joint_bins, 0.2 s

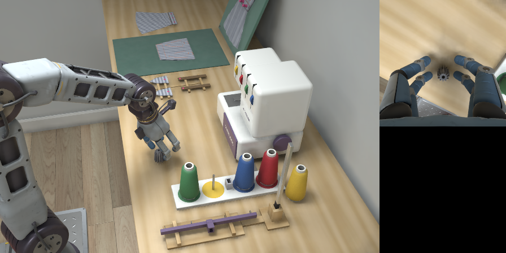R joints -31 -4 127 0 39 91, 676 218 43, 25 15 -96, 51 -86 0, 46, tips 18 -31 147, 18 31 146, -18 31 147, -18 -31 147. Torso joints 151. Camera 560 -707 944, 16 73 -66, 98 -21 -1

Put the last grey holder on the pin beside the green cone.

128 129 129 128 126 128 93 128 128 128 128 128 128 128 128 128 128 128 128 128
